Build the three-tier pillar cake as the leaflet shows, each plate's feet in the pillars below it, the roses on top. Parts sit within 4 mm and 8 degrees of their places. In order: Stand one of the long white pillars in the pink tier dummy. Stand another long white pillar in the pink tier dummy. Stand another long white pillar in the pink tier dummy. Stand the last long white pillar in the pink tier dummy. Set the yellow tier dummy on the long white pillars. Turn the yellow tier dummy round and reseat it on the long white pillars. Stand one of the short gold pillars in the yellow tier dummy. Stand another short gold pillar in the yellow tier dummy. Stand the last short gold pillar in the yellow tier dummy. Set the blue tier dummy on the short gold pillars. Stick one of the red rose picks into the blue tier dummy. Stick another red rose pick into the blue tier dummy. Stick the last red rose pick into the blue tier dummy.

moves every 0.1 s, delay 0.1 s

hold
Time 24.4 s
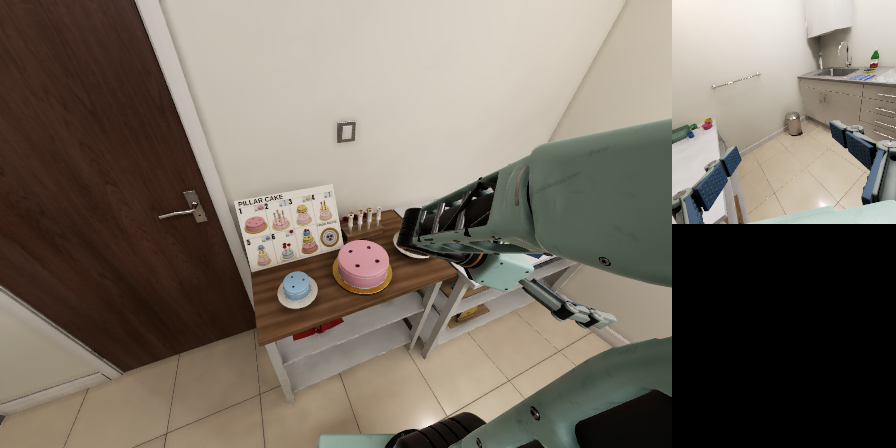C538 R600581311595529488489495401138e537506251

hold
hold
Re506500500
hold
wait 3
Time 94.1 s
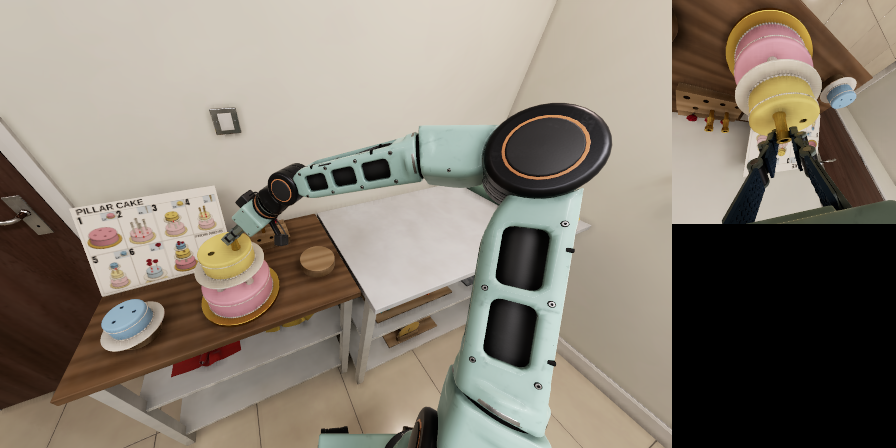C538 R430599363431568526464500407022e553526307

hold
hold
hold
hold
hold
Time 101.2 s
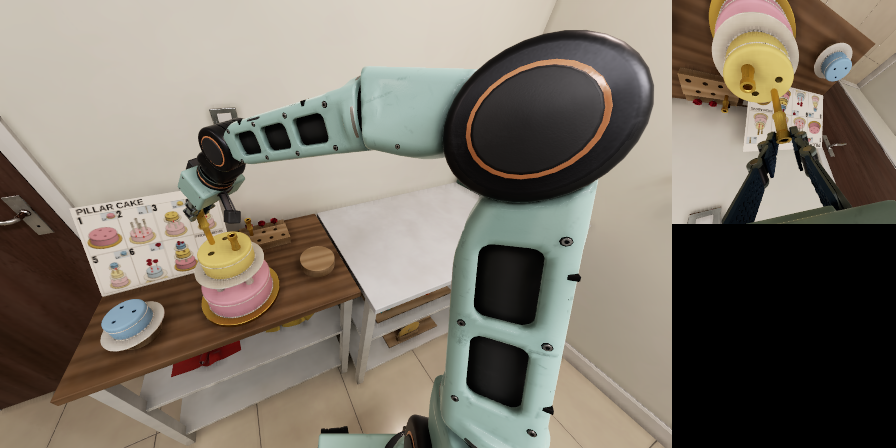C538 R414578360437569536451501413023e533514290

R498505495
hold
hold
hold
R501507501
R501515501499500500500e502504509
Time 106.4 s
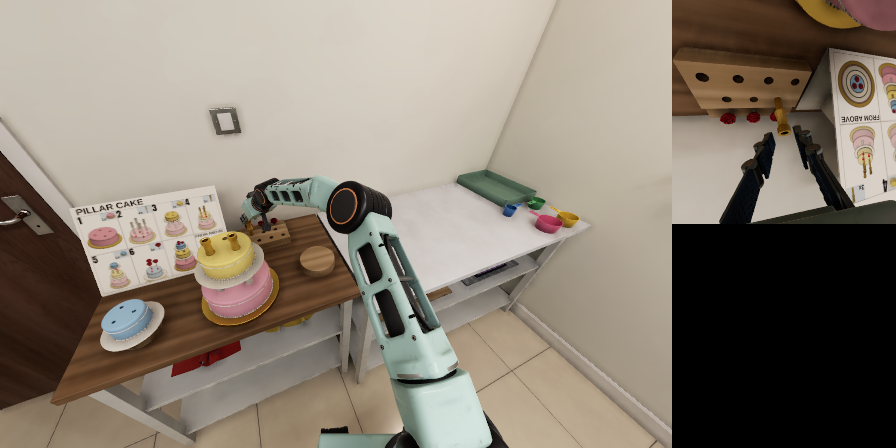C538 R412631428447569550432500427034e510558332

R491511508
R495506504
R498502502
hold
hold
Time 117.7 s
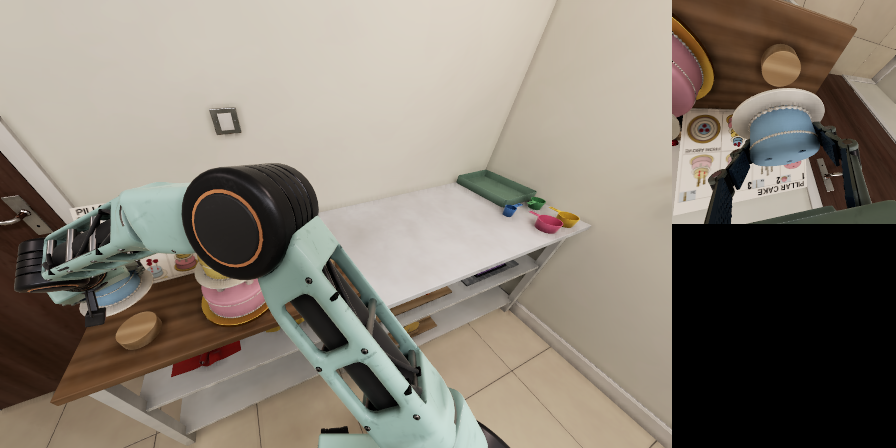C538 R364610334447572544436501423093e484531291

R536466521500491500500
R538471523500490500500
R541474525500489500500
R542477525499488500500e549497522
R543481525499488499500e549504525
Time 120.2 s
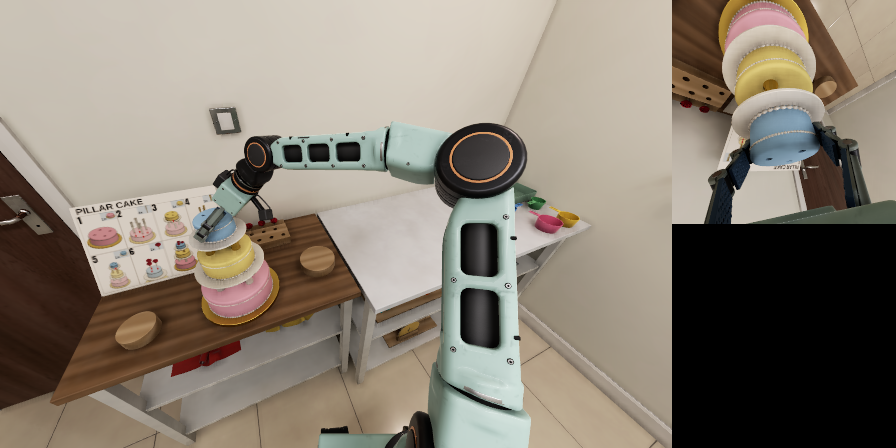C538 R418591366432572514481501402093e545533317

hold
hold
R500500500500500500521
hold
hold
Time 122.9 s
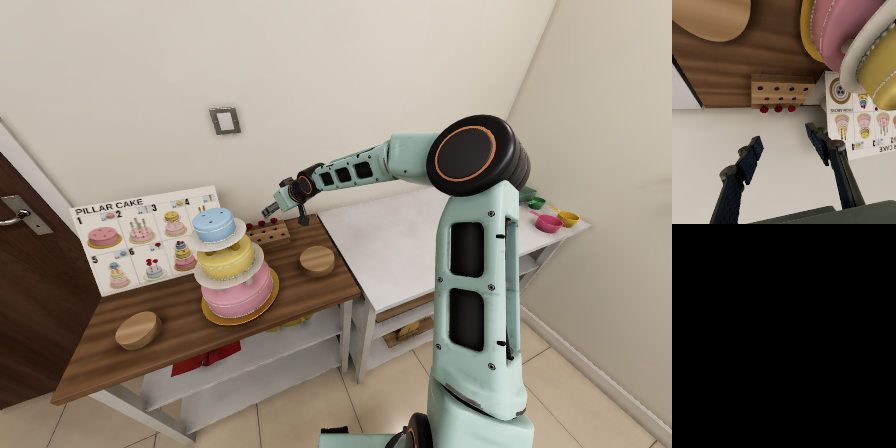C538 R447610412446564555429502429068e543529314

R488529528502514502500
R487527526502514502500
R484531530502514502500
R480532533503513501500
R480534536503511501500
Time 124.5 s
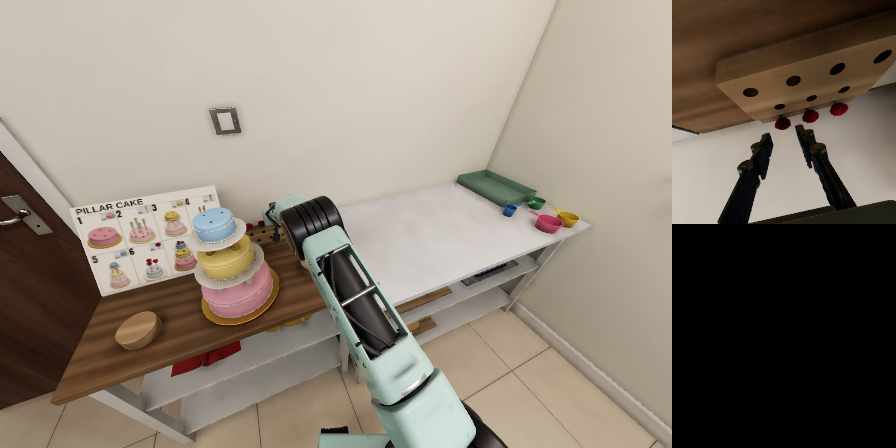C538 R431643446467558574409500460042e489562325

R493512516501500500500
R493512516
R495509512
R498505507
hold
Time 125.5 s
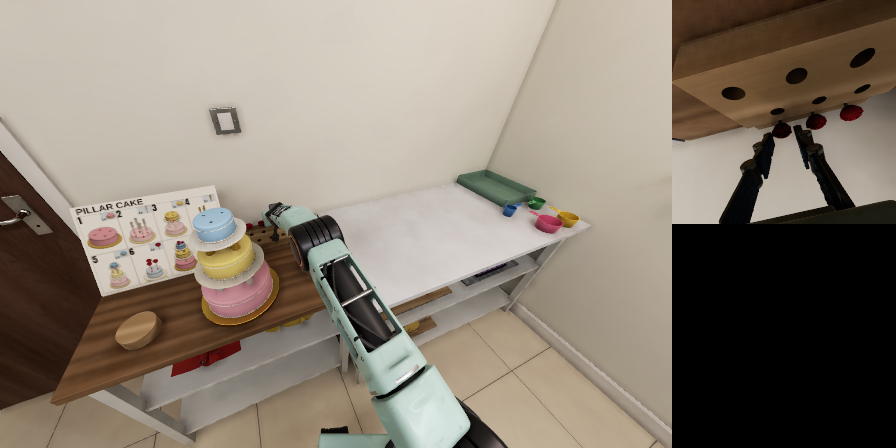C538 R427649454467558575409500460031e490576330

R500500501
hold
hold
hold
R500492500
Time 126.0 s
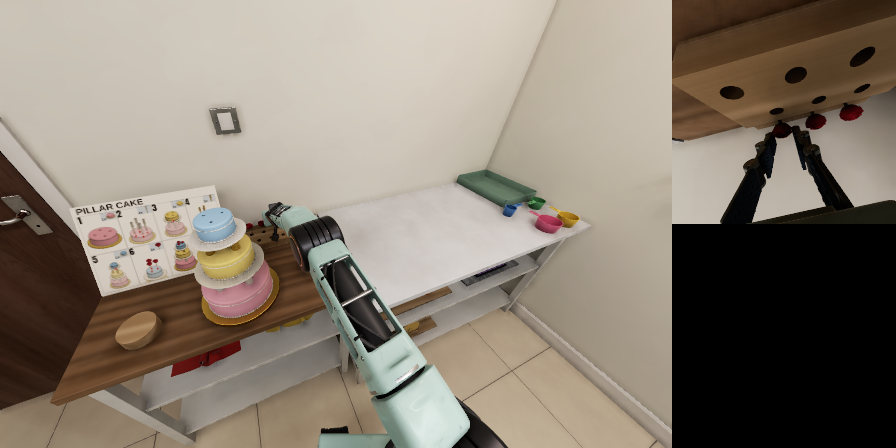C538 R427649454467558575409500459030e490576330

R500482500
R500467498
R499458494500499500500
R498451487500497500500
R497452481500495500500
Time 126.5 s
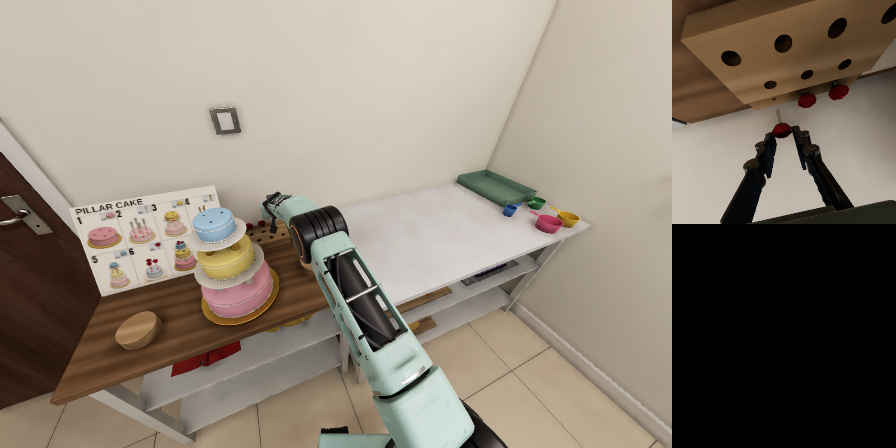C538 R427636453466557575409500459030e492567328

R495454474500493500500
R494458468499492500500
R493461464499491500500
R493464461500490500500e528463484
R493467458500490500500e530467484
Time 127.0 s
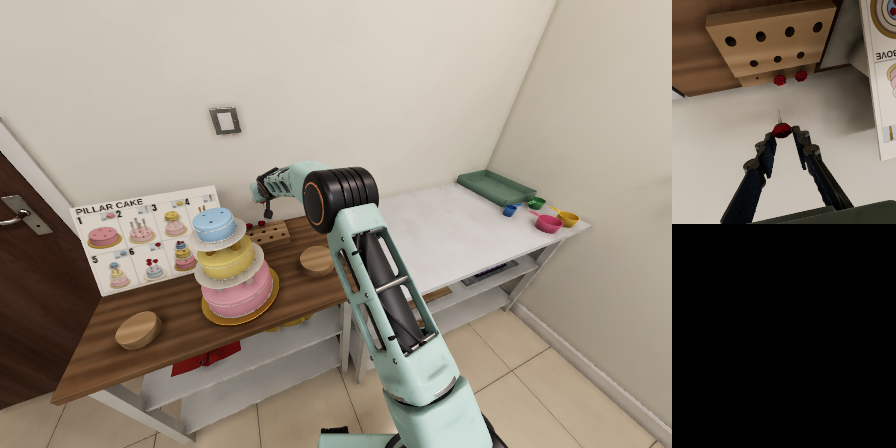C538 R424612437457557570415500448030e502544320

R493467457500489500500e530471484
R492468456499489500500e530475484
R492468457499489500500e530479485
R492469457500489500500e529482486
R492468456500489500500
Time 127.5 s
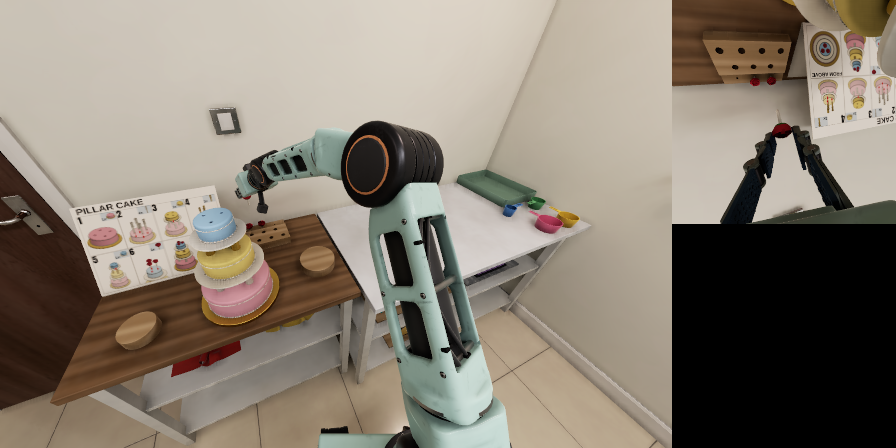C538 R421594414444557560426500432030e517528310

R493468457499489500500
R493468457499489500500
R493469458500489500500
R492469457500488500500
R492471457499489500500
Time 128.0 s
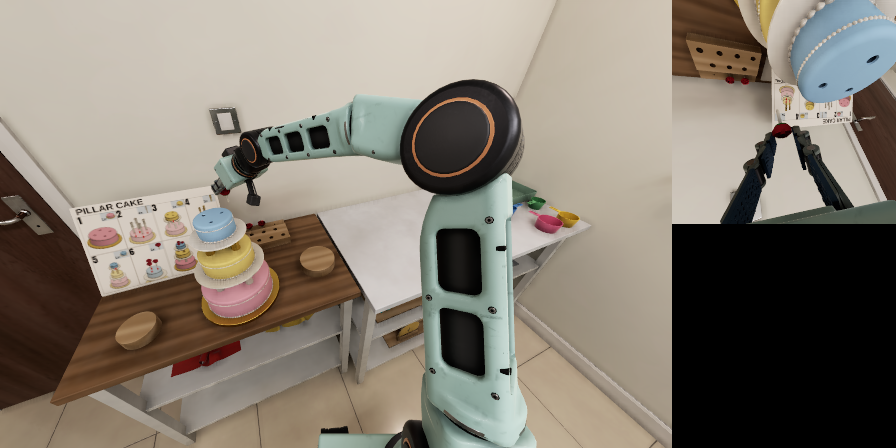C538 R417576390434557549441501419030e531519301

R493475457499489500500
R493485462499490500500
R495496470499492501500
R496504481500495501500
R499508492500497500500
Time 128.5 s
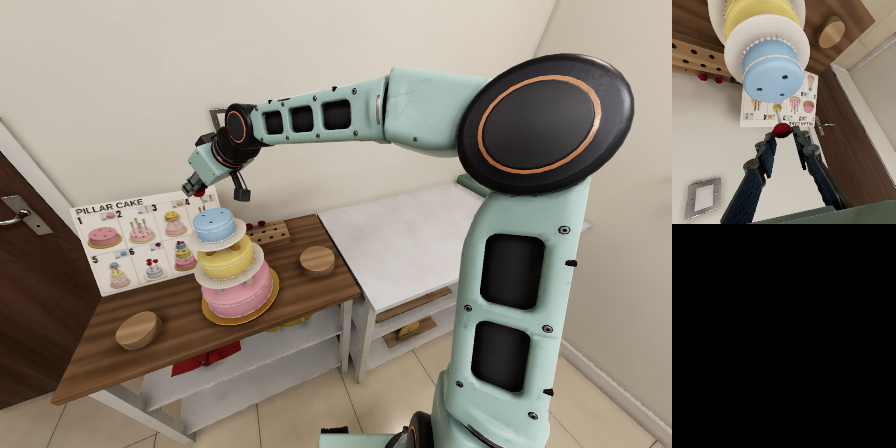C538 R414566368426557536457501410030e539516295

R499507498
hold
hold
hold
R501506500499500501500
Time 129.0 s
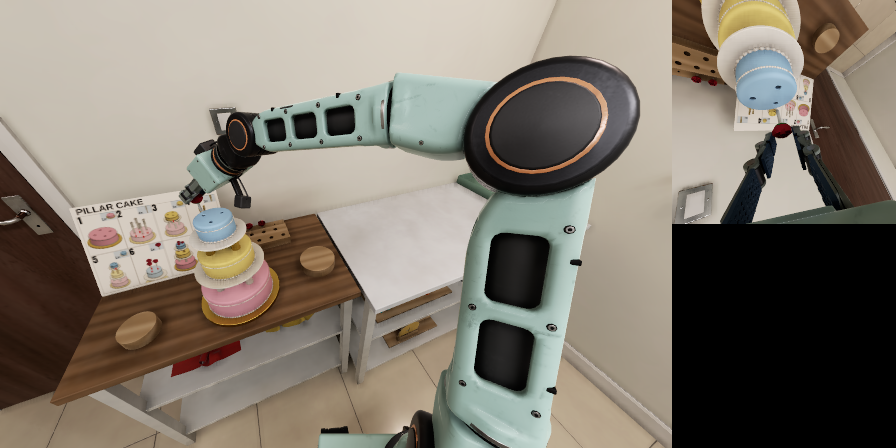C538 R414568366425557534459501409030e540517296

R501513500499500502500
R501519501
R500520500
R500517499
R500511500
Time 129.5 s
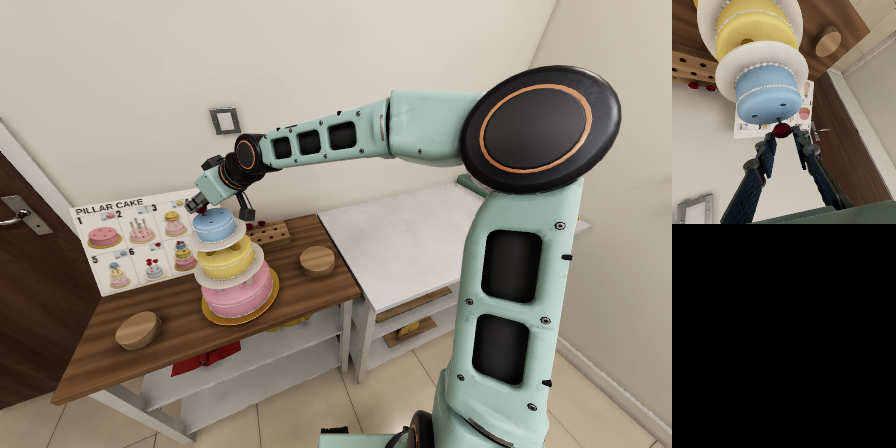C538 R414576366424556533460499409030e541518298

hold
R500501500
hold
hold
R500500500500500500507
hold
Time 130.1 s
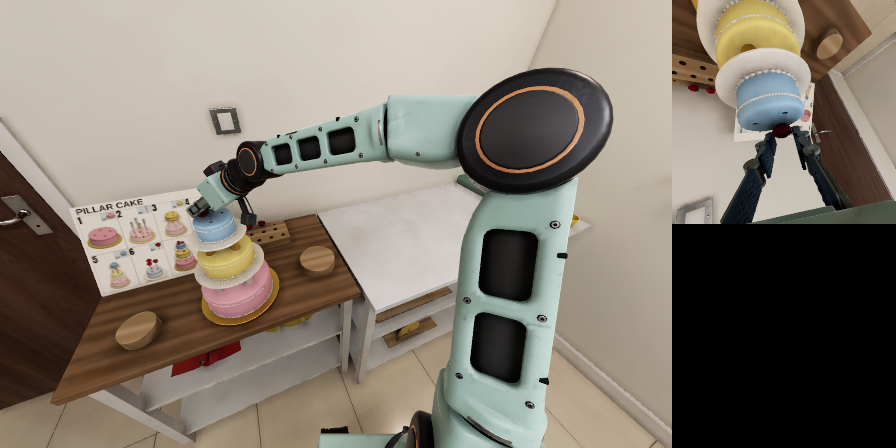C538 R414579366424556533459499409030e540518299

hold
hold
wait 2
R506495497
R514490495500501500500
R525485500500503500500
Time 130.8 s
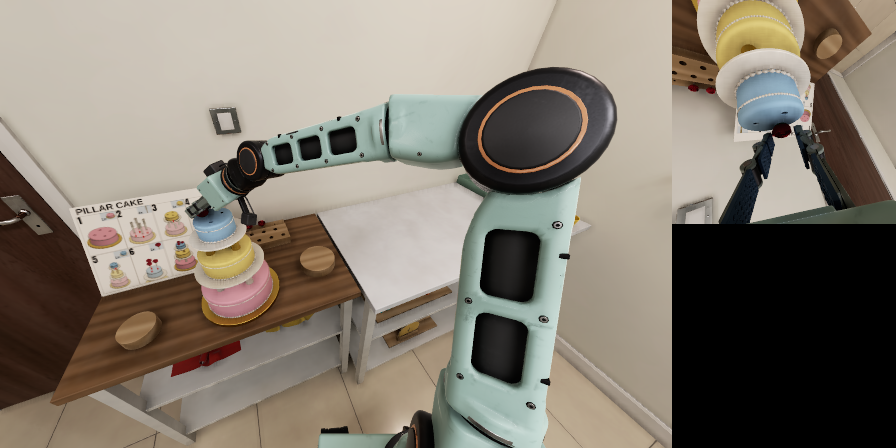C538 R415578365424556533459499409037e542518298

R531485510500506500500
R524494529500510500500
R512507545500512499500
R502519551500513499500
R501525549500513500505
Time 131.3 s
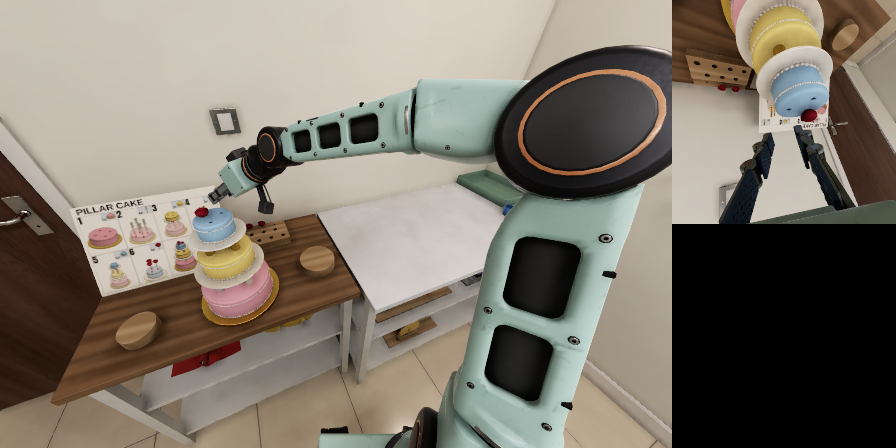C538 R426574377430556543447499415037e543515293

R501530545500512500500
R502536542500512499500
R501541539500511499500
R500541535501510500500
R501544533501509500500
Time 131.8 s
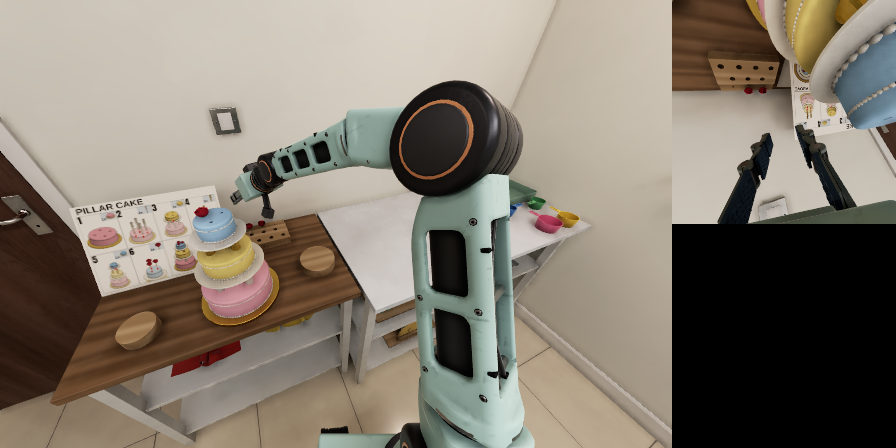C538 R427592401441558557430499429042e526520302

R500546531500508499500
R500547530500508499500
R499547530501508500500
R496546531501507500500
R494545532500506499500
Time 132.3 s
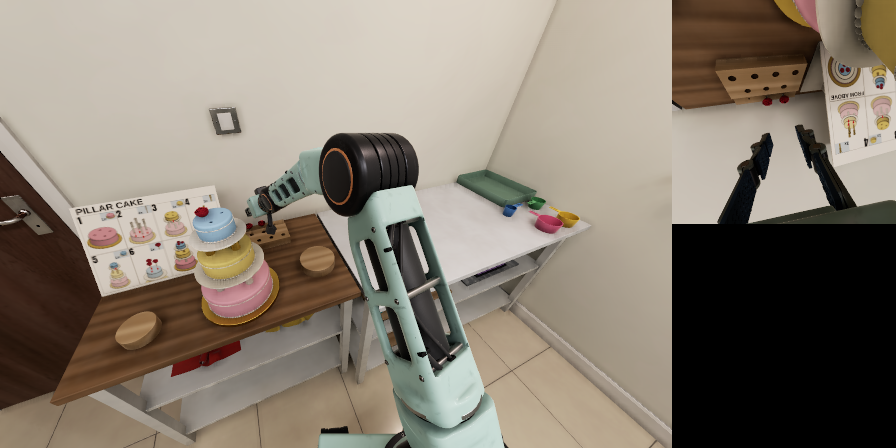C538 R427616418450558565420499440042e507532312

R492544533500506499500
R489540532501505500500
R488533528
R489526524
R492517517500501500500
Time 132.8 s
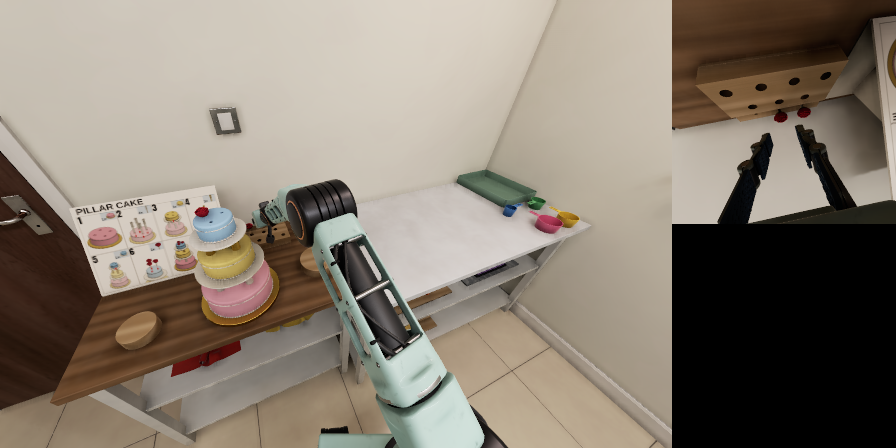C538 R422638436457558569415500447042e493554323

R494511511
R496505505
hold
hold
hold
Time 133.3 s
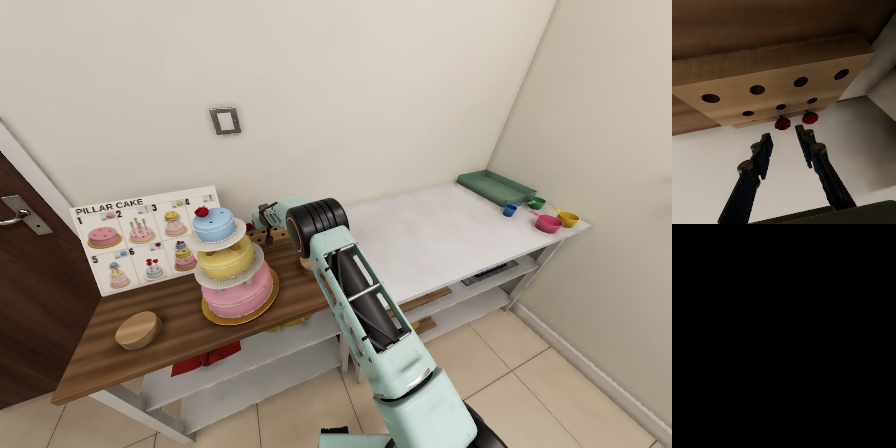C538 R419643441457558569415500448042e491563326

R497504505
R493508511
R491512515
R491512515501500500500
R494509511
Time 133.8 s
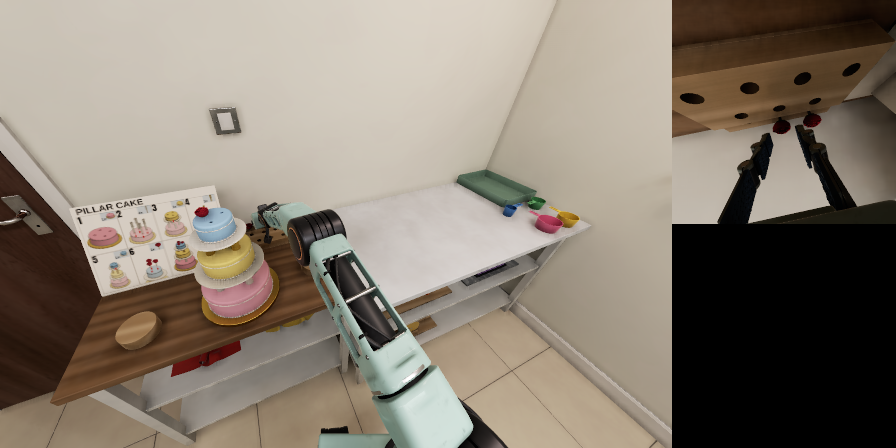C538 R416647446458558569415500448042e490571329

R496505505
R499501502
hold
hold
R500500500500500500486
R500500500
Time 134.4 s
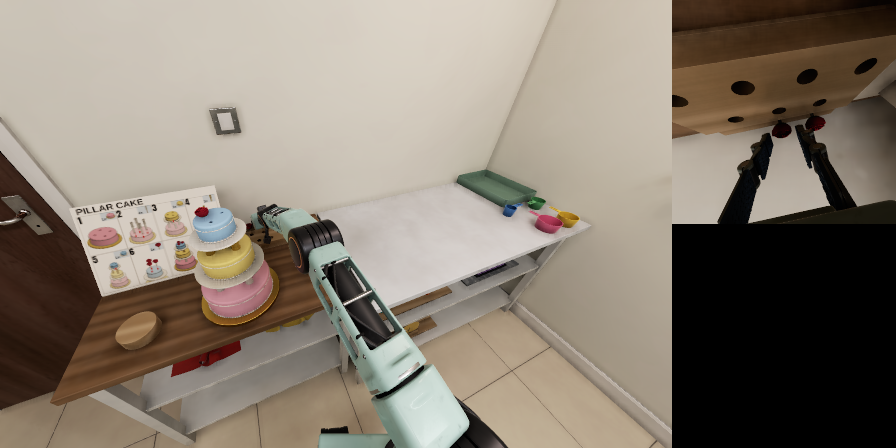C538 R415649448458558570415500448042e489578331

hold
R500501500
hold
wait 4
R500502501
hold
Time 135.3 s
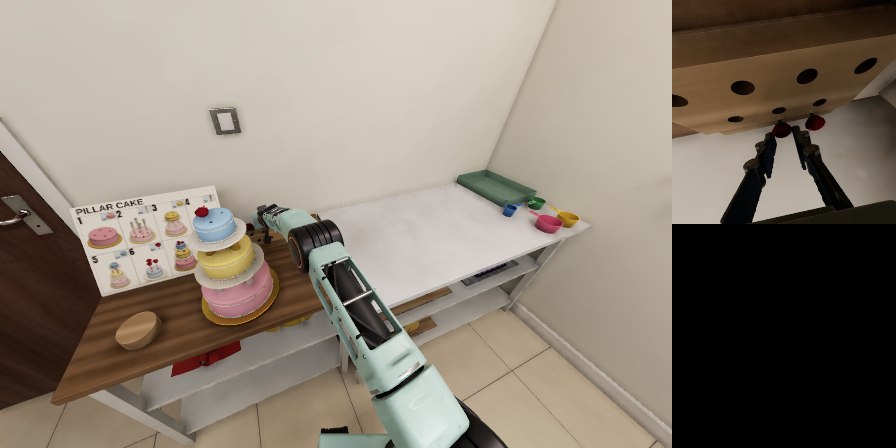C538 R414649448457558570415500448030e489578331

R500502500
hold
R500500500
R500493500
R500482499
R500466496500499500500
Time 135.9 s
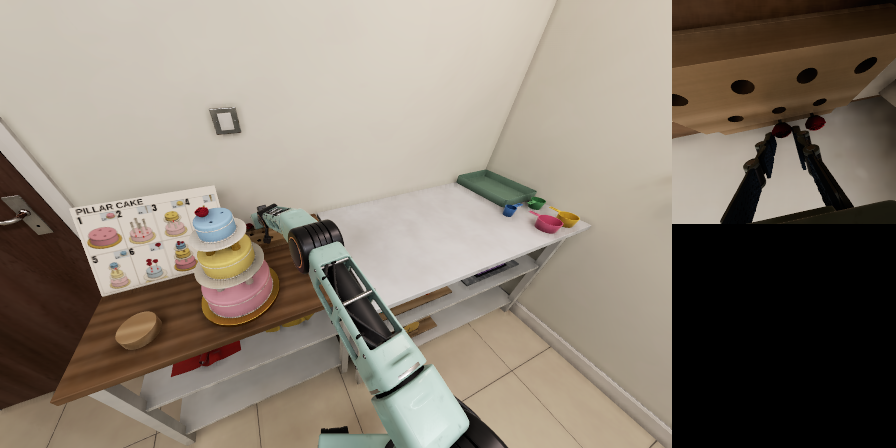C538 R415648448458558570415500448030e490577330

R501457490500497500500
R503453481500494500500
R503454473500491500500
R503456467500489500500
R503459463499488500500
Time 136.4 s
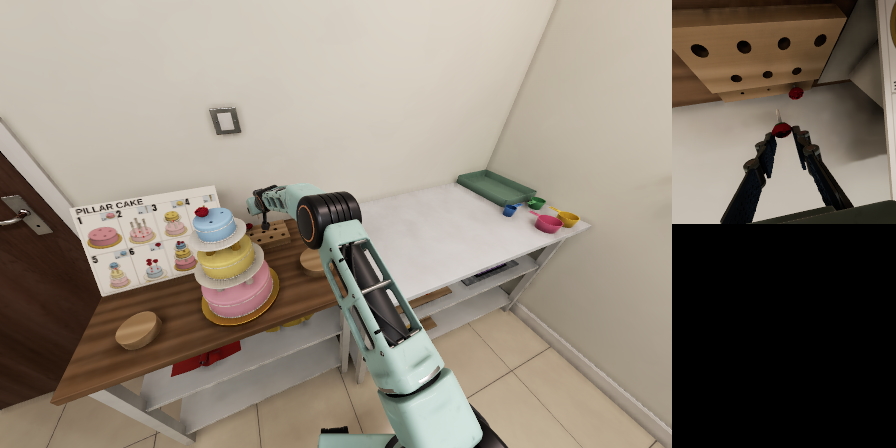C538 R416626440452557566419500441030e498557327

R503460461500488500500
R503461460500487500500
R503462460499487500500
R504462461499487500500
R504462460500487500500
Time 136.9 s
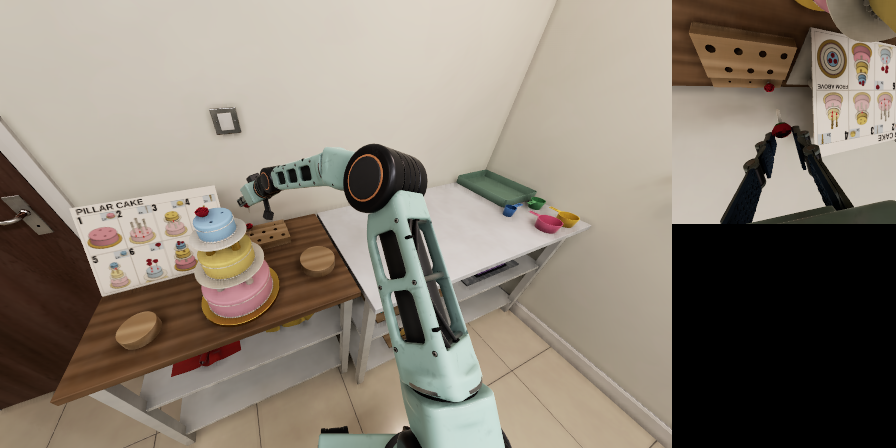C538 R418605419439557554434501425030e519537321

R504462460500487500500e539489492
R504462460499487501500e538492493
R505462461499487501500
R504462461499487500500
R504463461500487500500
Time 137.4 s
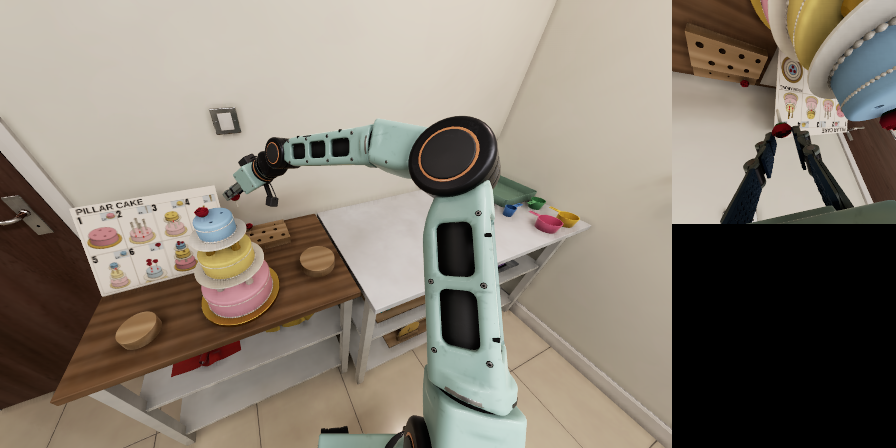C538 R420584397428557539454501411030e538530314

R504464459500486501500
R505467459499486501500
R505477463499488500500
R504490470499490500500
R502501481499493501500
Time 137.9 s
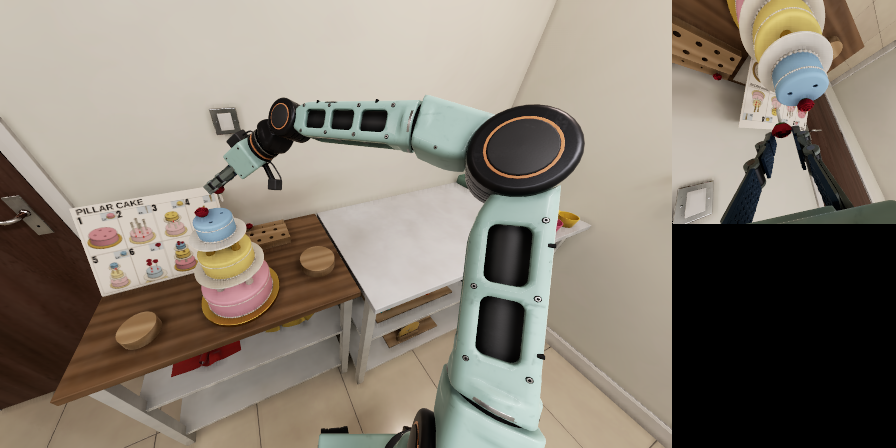C538 R423567375421557521475502403030e550526309

R501507493
R500507498
hold
R500500501
hold
